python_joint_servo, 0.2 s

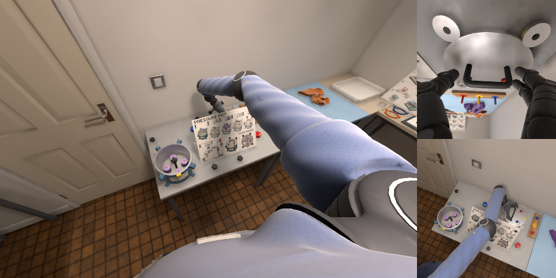R joints 78 15 -124 34 -70 -8 114, 991 -470 43, 5 -54 -84, 100 7 1, 118, tips 0 -71 177, 15 70 178, -15 70 178. Torso joints 870. Base. Head -19 50. Camera 133 -31 900, 60 -21 -77, -33 -95 0
arm.servo_j([1.355, 0.266, -2.167, 0.595, -1.217, -0.146, 1.982])
arm.gripper.move(0.118)
arm.move_thumb(0.000, -0.071, 0.177)
arm.move_index(0.015, 0.070, 0.178)
arm.move_middle(-0.015, 0.070, 0.178)
torso.move(0.870)
base.move(0.000, 0.000, 0.000)
head.move(-0.331, 0.878)

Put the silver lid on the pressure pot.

arm.gripper.move(0.096)
arm.move_thumb(0.000, -0.057, 0.177)
arm.move_index(0.015, 0.059, 0.178)
arm.move_middle(-0.015, 0.059, 0.178)
head.move(-0.330, 0.878)
